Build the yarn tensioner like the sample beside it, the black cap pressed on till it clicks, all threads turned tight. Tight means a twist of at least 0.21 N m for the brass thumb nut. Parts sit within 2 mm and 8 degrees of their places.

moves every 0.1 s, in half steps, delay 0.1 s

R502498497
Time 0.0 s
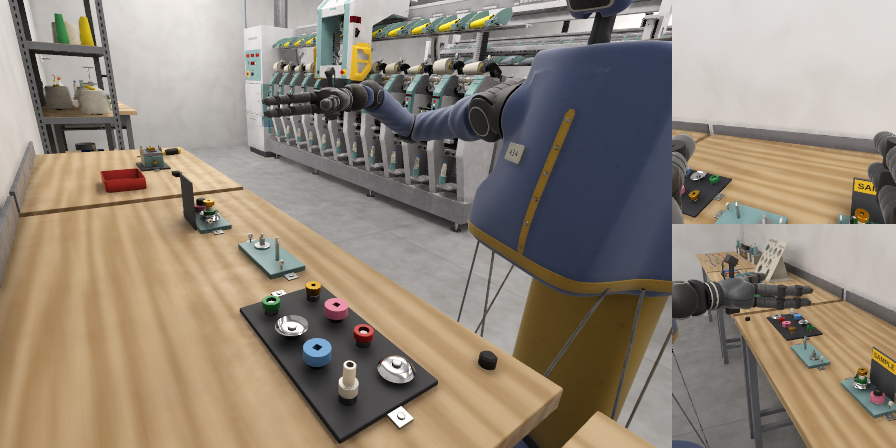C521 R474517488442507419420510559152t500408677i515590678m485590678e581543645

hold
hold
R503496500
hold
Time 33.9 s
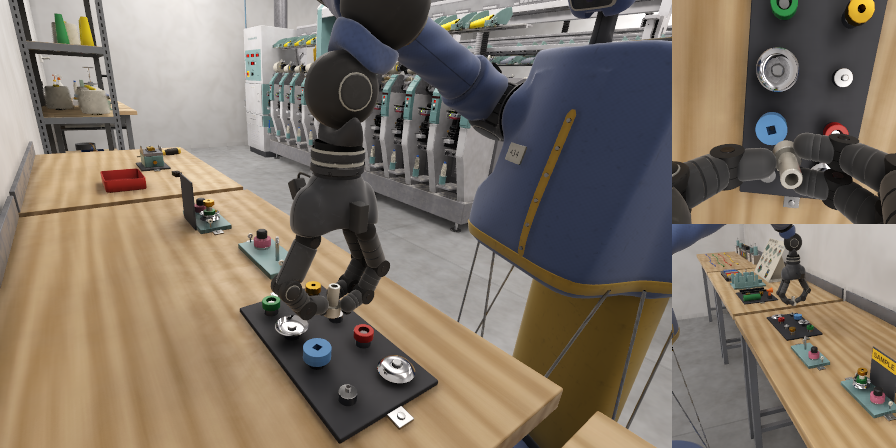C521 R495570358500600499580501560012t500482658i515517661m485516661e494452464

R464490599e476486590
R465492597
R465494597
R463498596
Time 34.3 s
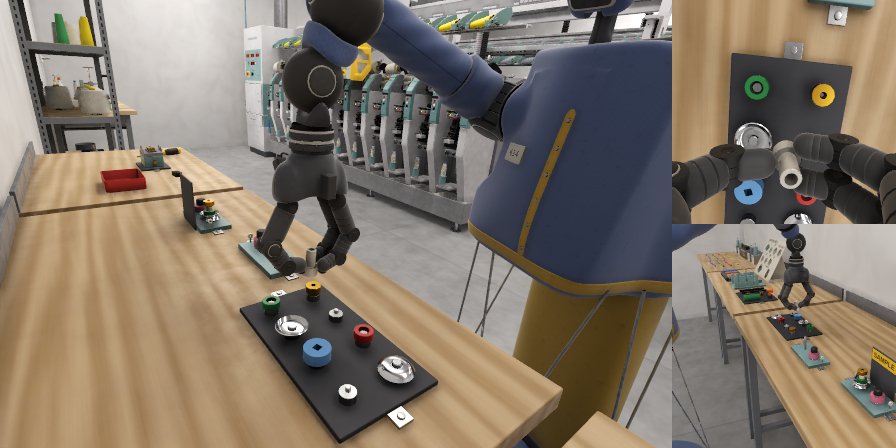C521 R487568380500600499580501560012t500482658i515517661m485516661e489450486

R463498596e488496587
R465498597e492494588
R465496597e494498589
R465498597e494504592
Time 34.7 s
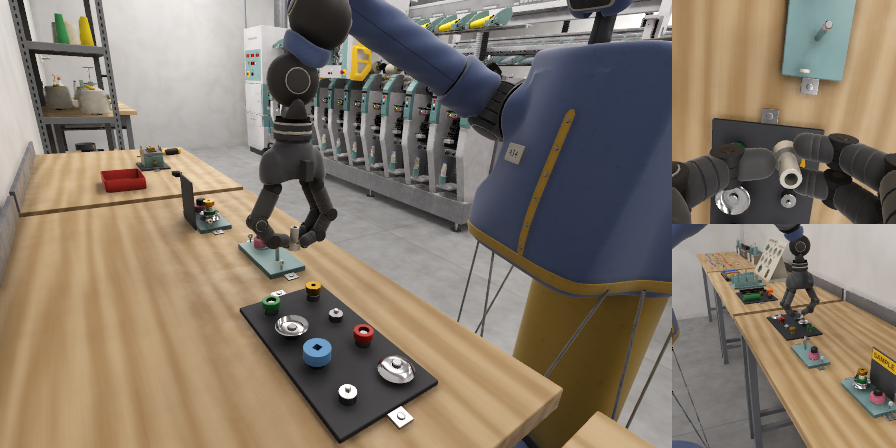C521 R479568402500600499580501560012t500482658i515517661m485516661e487448507

R466502595e498506587
R468506587e499506576
R472510575
R484518546
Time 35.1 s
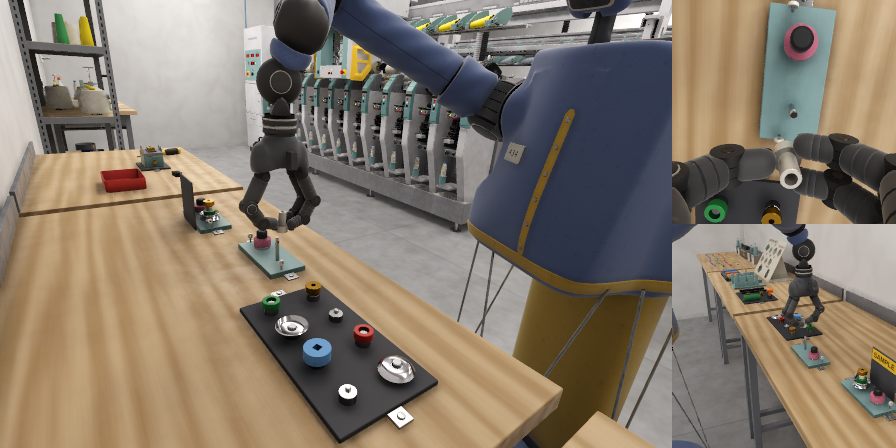C521 R471570422500600499580501560012t500482658i515517661m485516661e487449525

R495524519
R499516504
hold
hold
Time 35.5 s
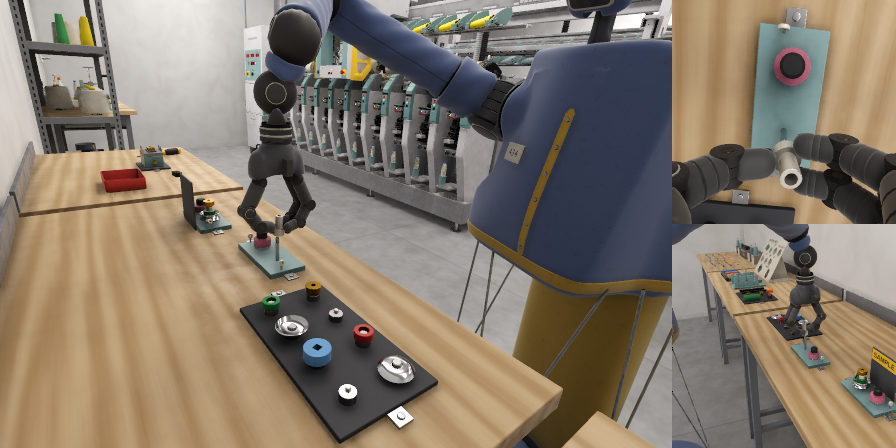C521 R470574425500600500580500560012t500482658i515517661m485516661e486452527

hold
hold
R502498497t500513493i500486491
hold
hold
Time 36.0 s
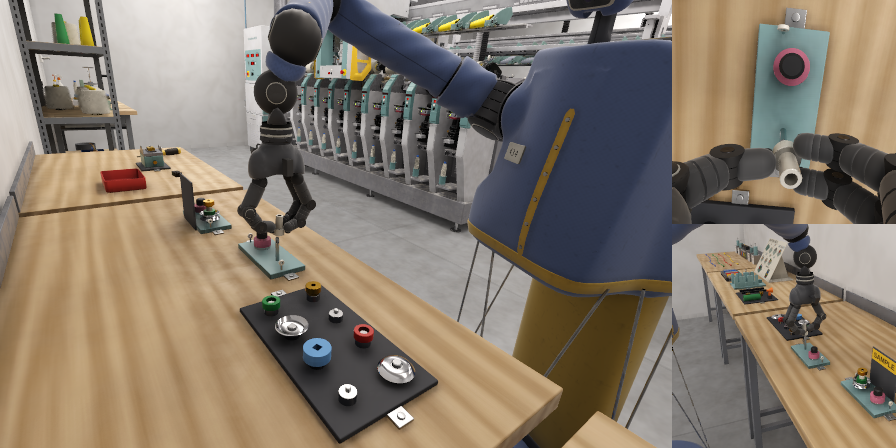C521 R470574425500600500580500560012t500482658i515516661m485516661e486452527

hold
R500498497502500497500
R497502498505500494500
R498504499505500494500
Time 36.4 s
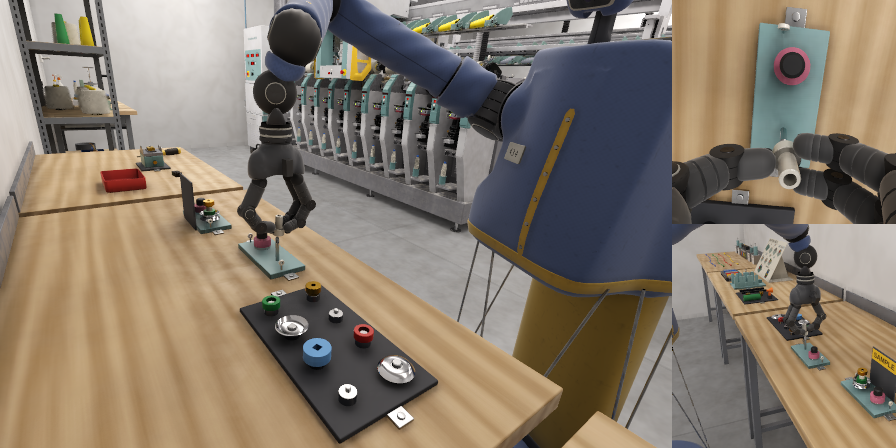C521 R470574425502600501580498560012t500482658i515516661m485516661e486452525

R501504498
R501506498501500498500
R503508500
hold
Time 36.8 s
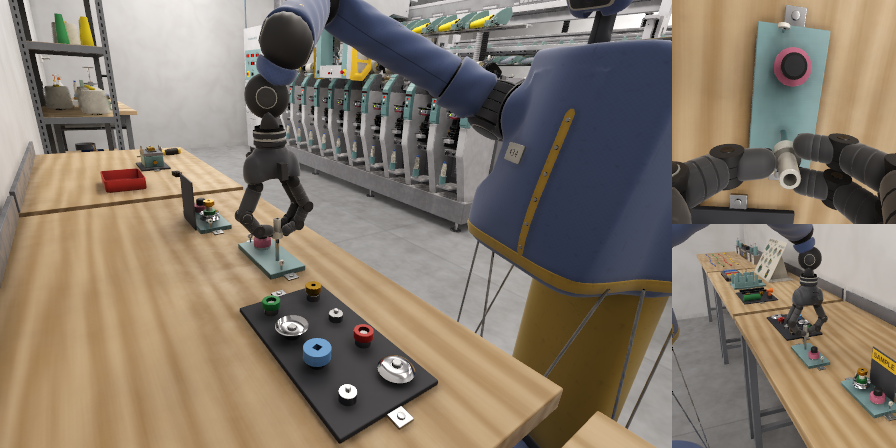C521 R470576425505600503580495560012t500482658i515516661m485516661e485453524

hold
hold
R502510497
R501526498
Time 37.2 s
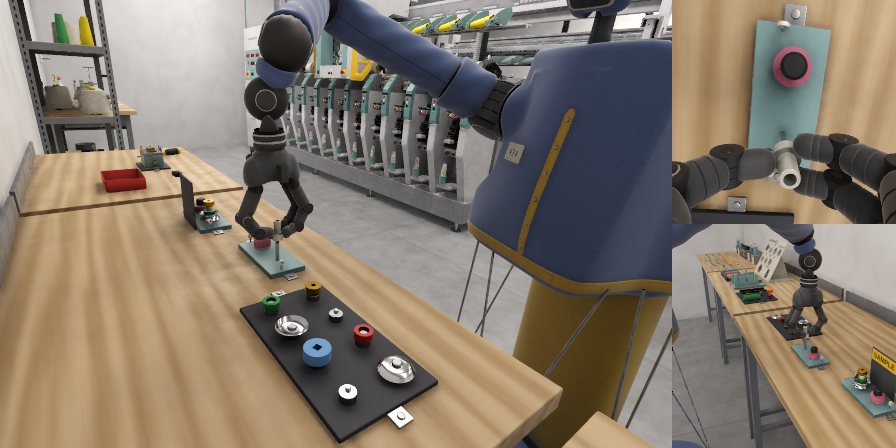C521 R470577425504600503580495560012t500482658i515516661m485516661e485454523

R501532498
R503532500e492518494
R504530498
R504526498
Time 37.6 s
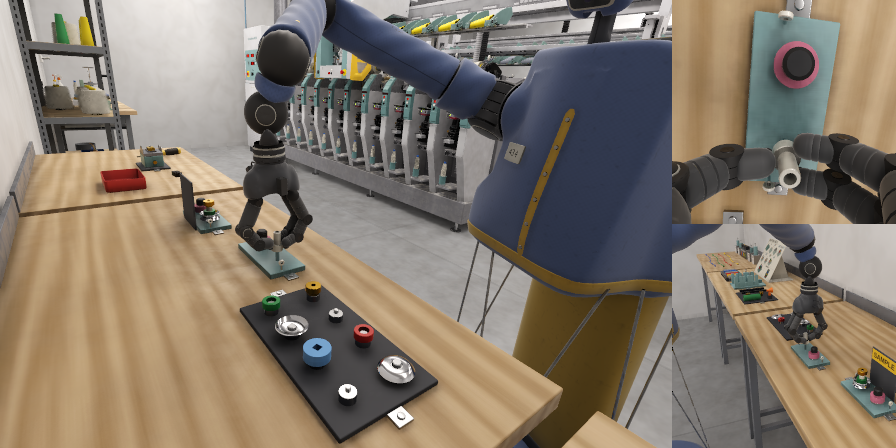C521 R470584425505600503580494560012t500482659i515516660m485516660e483458522

R501520498
R501514498
R503506500t500513493m500487492
hold
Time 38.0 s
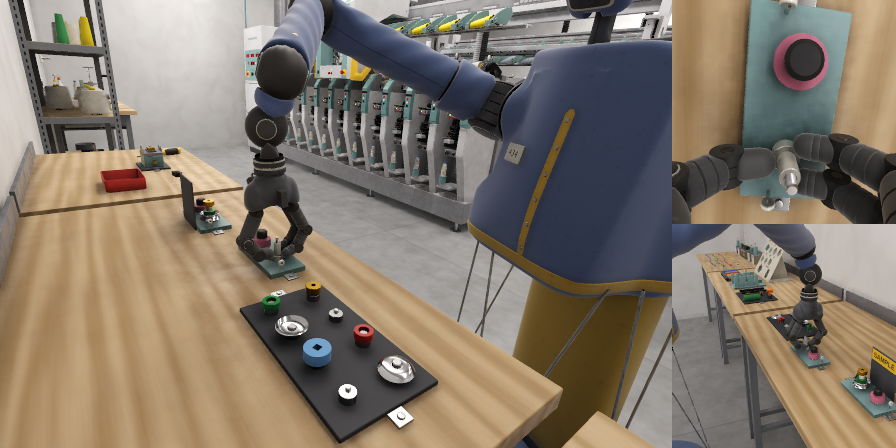C521 R470588425505600503580494560012t500482659i515516660m485515660e482460522

Rt500514493
hold
Rt500511495i500489494m500490495
R501498498t500504498i500496498m500497498
Rt500499500i500501500m500501500
R503496500t500498500i500502500m500502500
R503490500t500496500i500504500m500503500
R502474497t500495500i500505500m500505500
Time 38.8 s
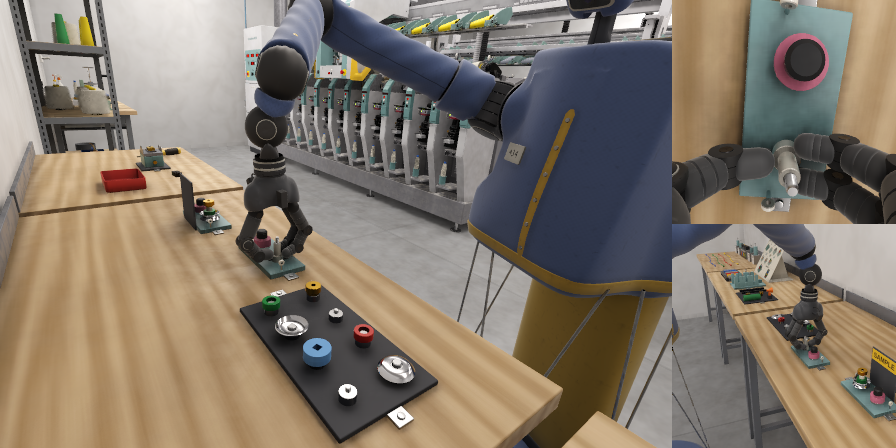C521 R470588425505600503580494560014t500480659i515518660m485517660e482460522

R502458497t500489501i500511500m500512500
R505446496t500485501i500516501m500517501
R510442490i500513501
R527454462502496501500e512472469
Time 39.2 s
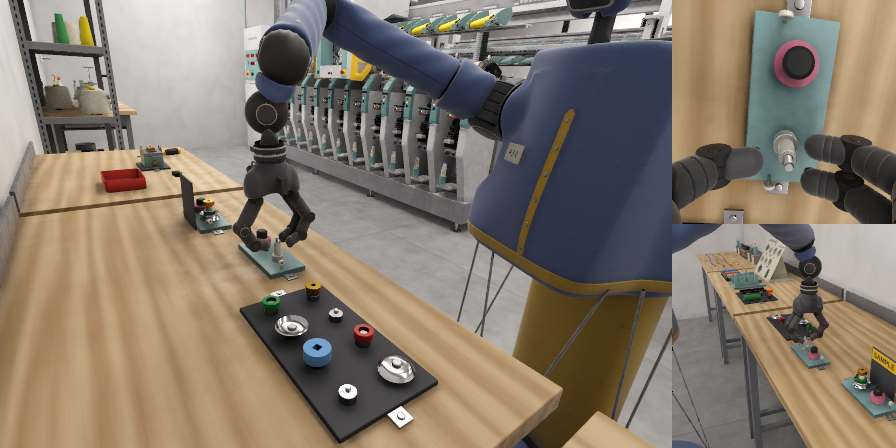C521 R470580425504600503580495560036t500469660i515528661m485528661e484456523

R543472435502494501500e506480444
R554484418499492502500e503490428
R560490413499490502500
R562494411499490502500
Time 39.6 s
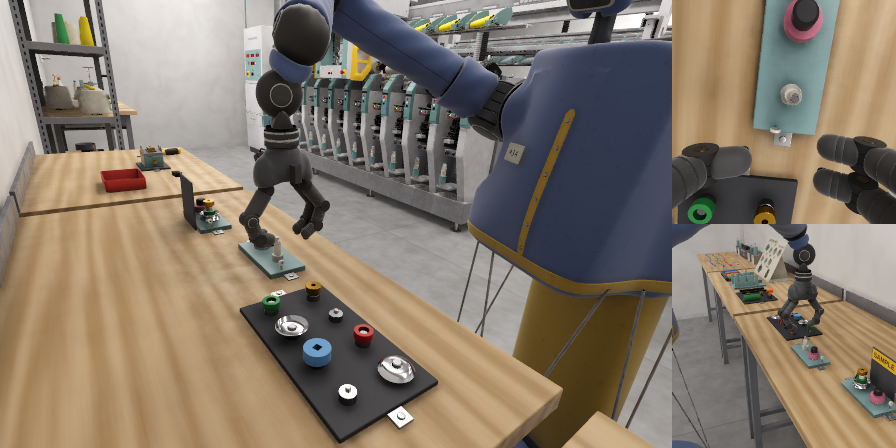C521 R479573410503600503576496564050t500463660i515535661m485535661e486450508

R562496411499490502500
R562496411497488500500e508502418
R562498411497488500500e514500417
R562498411497488500500e515502415
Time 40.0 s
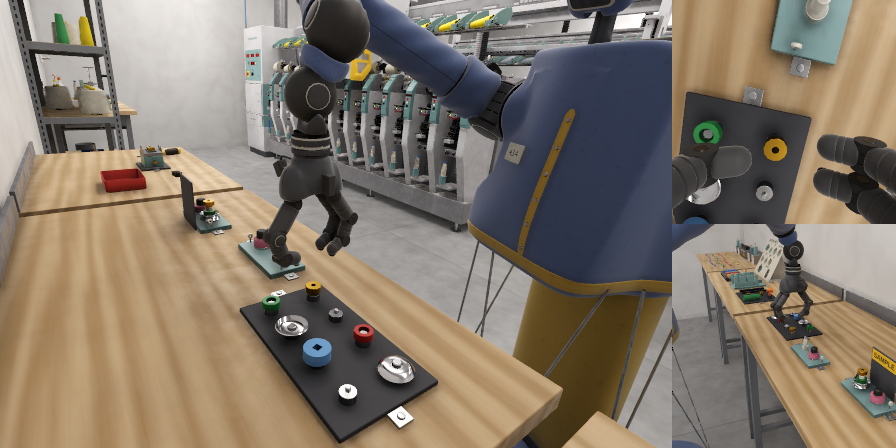C521 R492573390502600503571497571050t500463660i515535661m485535661e488450488

R562498411499488502500
R560498410498488503500
R562500411496488502500
R562502411497490500500
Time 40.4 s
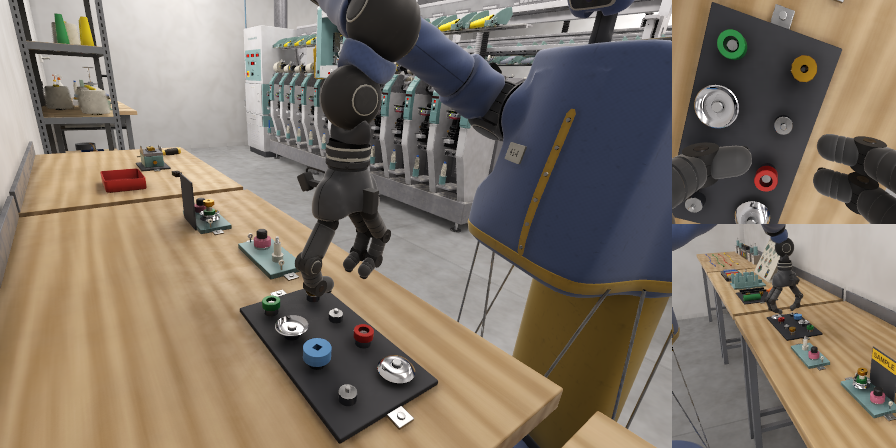C521 R505573370500600502564498577050t500463660i515535661m485535661e493450469

R560502413497490500500e531508415
R556506419497492500500e533508422
R550510430497494500500
R532520456
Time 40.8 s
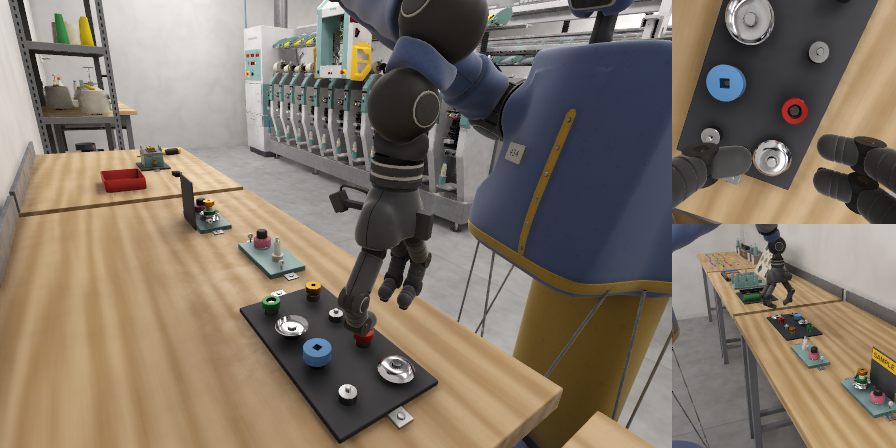C521 R517574351500600501558499581050t500463660i515535661m485535661e500452451

R513526480499498502500
R504516495
R503502500
hold
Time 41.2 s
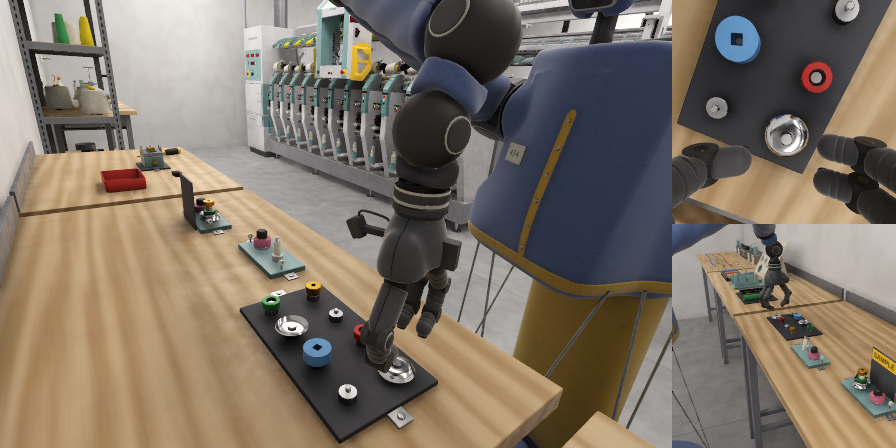C521 R520579347500600501557500582050t500463660i515535661m485535661e501454447

hold
hold
hold
R500500503
hold
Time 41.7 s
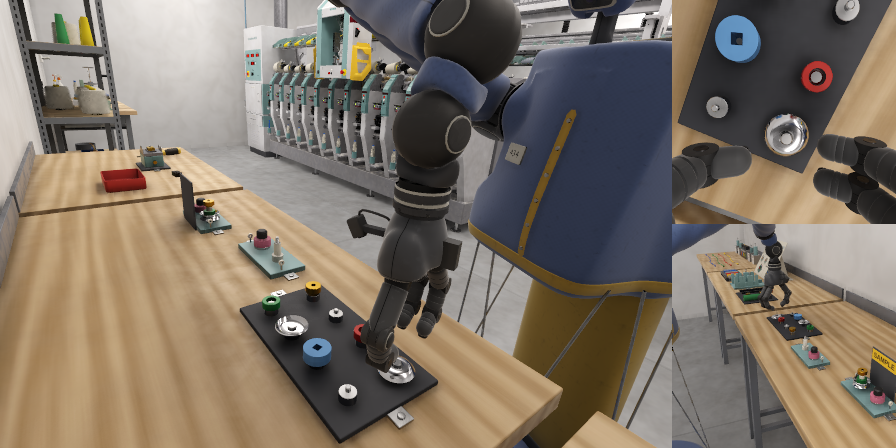C521 R520579347500600500557500582050t500463660i515535661m485535661e501454448

hold
hold
R500522500
R499546502498500499500
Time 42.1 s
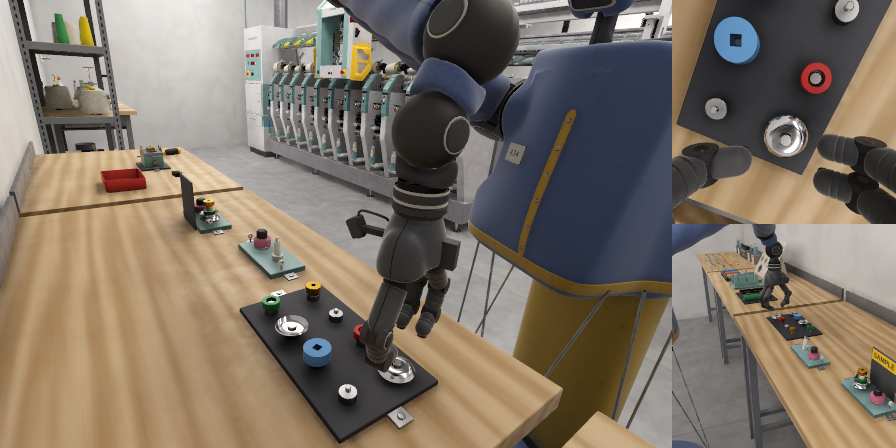C521 R520579347499600500557500582050t500463660i515535661m485535661e500456447

R500548503
R502534501
R503522500
R503512500
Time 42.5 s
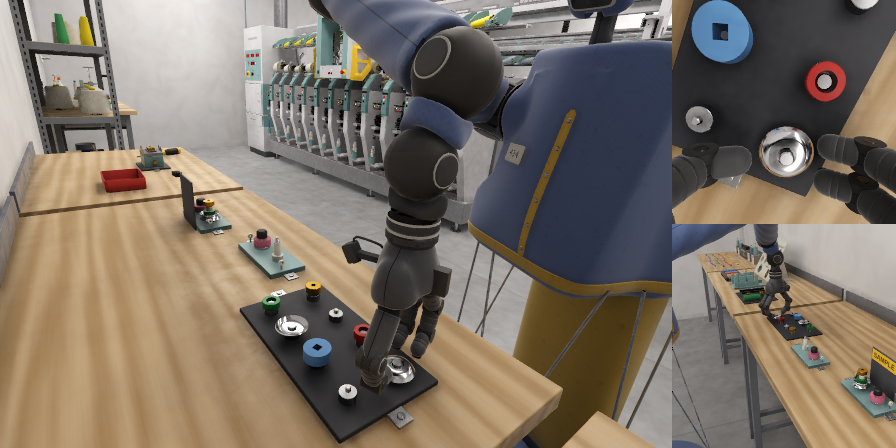C521 R520589347500600500557500582050t500463660i515535661m485535661e497462446

R503504500
hold
hold
Rt500505499i500496499m500496499
Rt500506499i500495499m500495499
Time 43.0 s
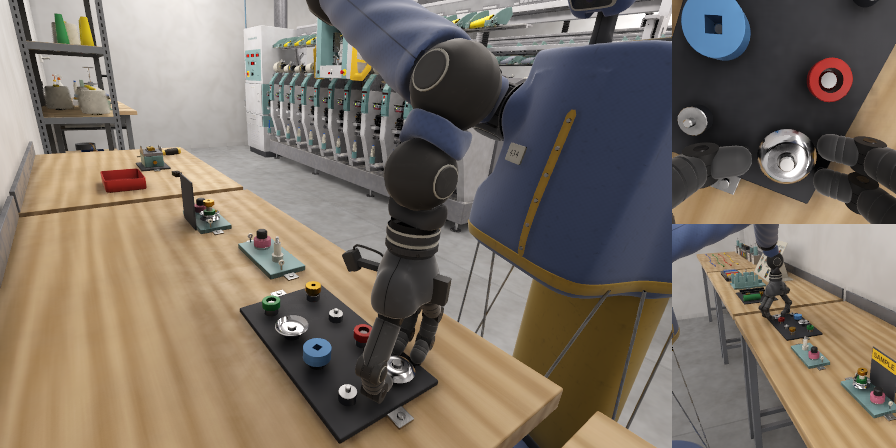C521 R520590347500600500557500582050t500463660i515535661m485535661e497462446

hold
Rt500504500i500494500m500494500
Rt500502500i500498500m500498500
Rt500505498i500497498m500497498
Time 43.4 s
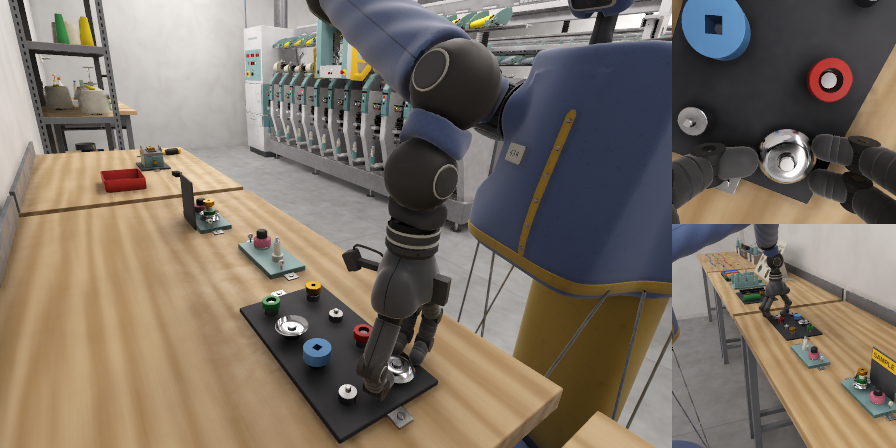C521 R520590347500600500557500582037t500469659i515529660m485529660e497462446

Rt500507497i500496498m500496498
Rt500503499i500498499m500499499
R502496501m500499500
R503480500
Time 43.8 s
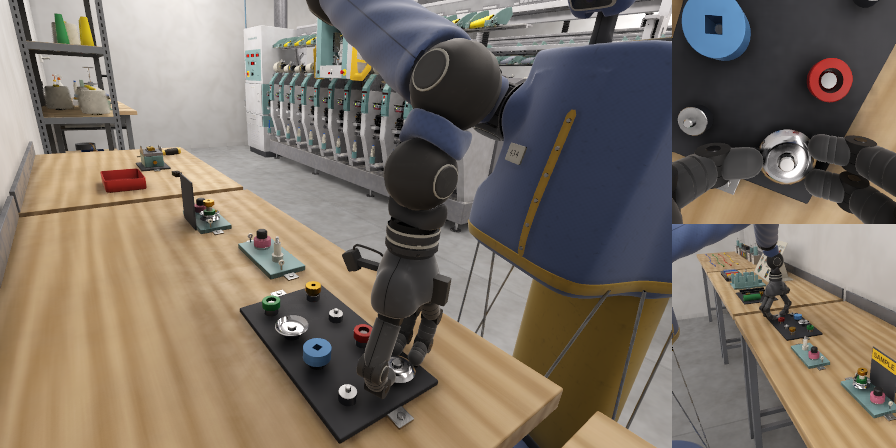C521 R520590347500600500557500582034t500472658i515528659m485528659e497462446

R502460501m500498500
R495442509500502500500
R488434521500504500500t500502500i500498500e503460532
R470442548500506500500t500503499e491462557
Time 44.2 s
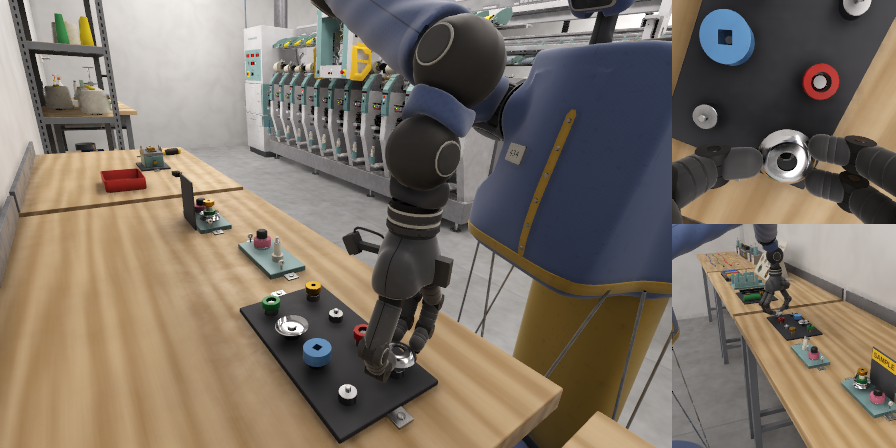C521 R519581349500600499558501581034t500472658i515528660m485528660e498455451

R454458576500508500500e476474580
R444474588501510498500e468484589
R442482591501510498500
R443488590502510501500m500497499
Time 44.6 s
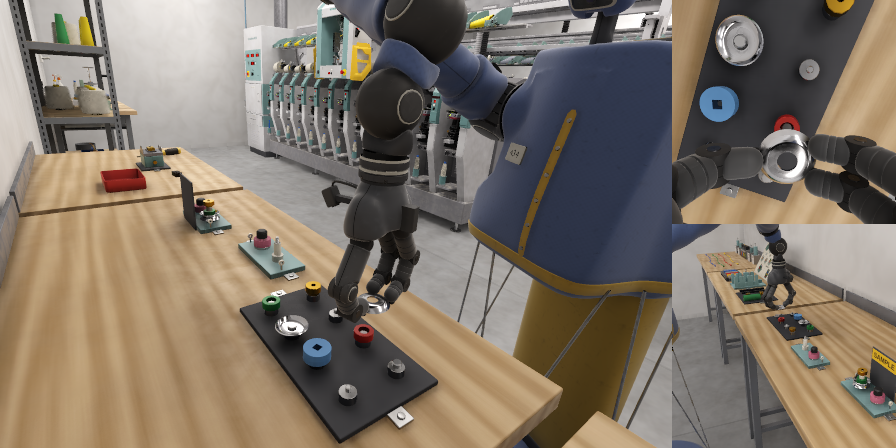C521 R508573365500600499563500577033t500472658i515528660m485528660e493450471

R442492591502512501500
R443494590503512500500
R443496590503512500500e482500588
R441496589502512501500e487498589
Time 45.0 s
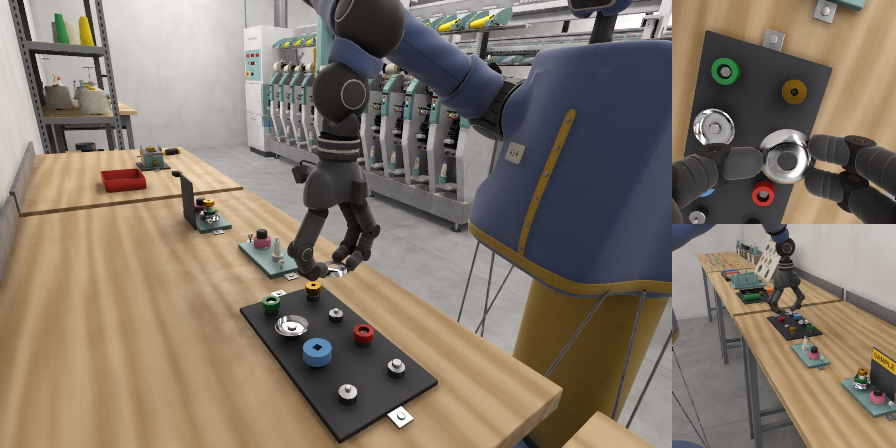C521 R495571386500600500570500572033t500472658i515528660m485528660e488450492

R443496590502512501500e488502590
R443498590502512501500e492504588
R441498589502510501500e495506585
R442500587503510500500e497508582
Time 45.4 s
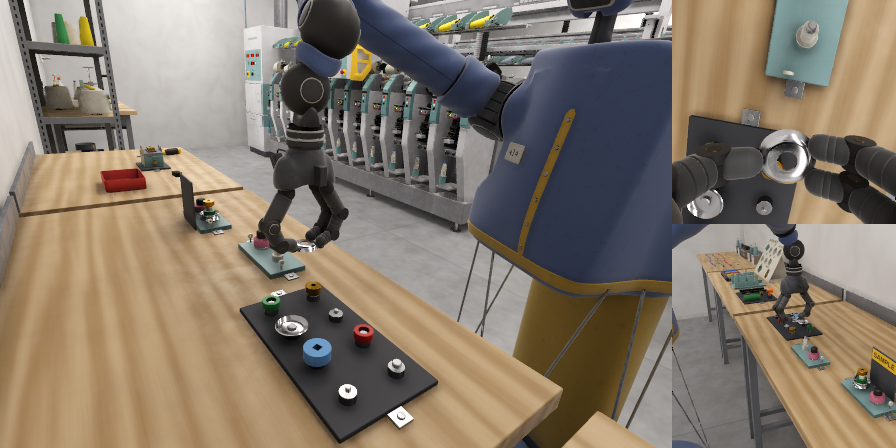C521 R482571407500600499576501565033t500472658i515528660m485528660e486450513

R446504582503508500500e498510574
R460516565502506501500e496516558
R474526543e493520538
R487532520e491522515
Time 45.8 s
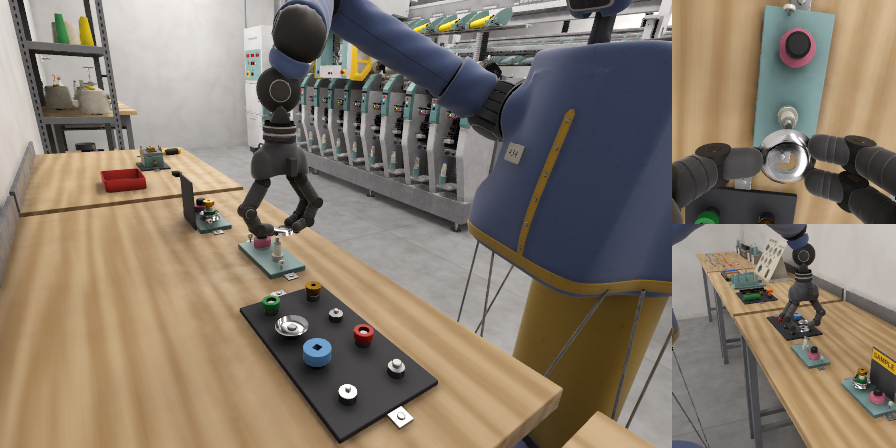C521 R472573422500600500579500561033t500472658i515528660m485528660e486452524

R496530505e489522501
R502518497e492514497
R504504498e496506499
Re498504503
